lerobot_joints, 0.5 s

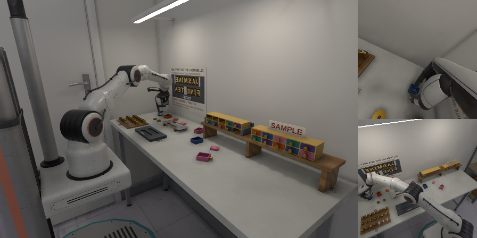R joints -34 58 47 15 57 -68, 685 546 21, 1 1 -100, 30 95 1, 12, tips 21 42 176, 22 90 178, 9 61 101, -14 57 89, -30 57 81. Torso joints 339. Base. Camera -42 -792 405, 53 80 -28, 82 -57 -4
{"j1.pos": -34.2, "j2.pos": 57.7, "j3.pos": 46.5, "j4.pos": 15.0, "j5.pos": 56.6, "j6.pos": -68.1, "grip.pos": 9, "thumb_x.pos": 21.0, "thumb_y.pos": 42.2, "thumb_z.pos": 176.4, "index_x.pos": 22.0, "index_y.pos": 89.9, "index_z.pos": 177.6, "middle_x.pos": 9.3, "middle_y.pos": 61.4, "middle_z.pos": 100.7, "ring_x.pos": -13.9, "ring_y.pos": 57.3, "ring_z.pos": 89.5, "little_x.pos": -30.0, "little_y.pos": 56.7, "little_z.pos": 80.6, "t1.pos": 339.1, "forward.pos": 0.0, "left.pos": 0.0, "turn_left.pos": 0.0}

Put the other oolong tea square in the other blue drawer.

{"j1.pos": -34.2, "j2.pos": 56.2, "j3.pos": 47.6, "j4.pos": 14.4, "j5.pos": 56.5, "j6.pos": -66.7, "grip.pos": 0, "thumb_x.pos": 21.9, "thumb_y.pos": 49.9, "thumb_z.pos": 174.8, "index_x.pos": 22.5, "index_y.pos": 84.1, "index_z.pos": 176.2, "middle_x.pos": 9.4, "middle_y.pos": 61.6, "middle_z.pos": 93.4, "ring_x.pos": -13.8, "ring_y.pos": 58.4, "ring_z.pos": 82.9, "little_x.pos": -29.8, "little_y.pos": 58.4, "little_z.pos": 75.4, "t1.pos": 339.1, "forward.pos": 0.0, "left.pos": 0.0, "turn_left.pos": 0.0}
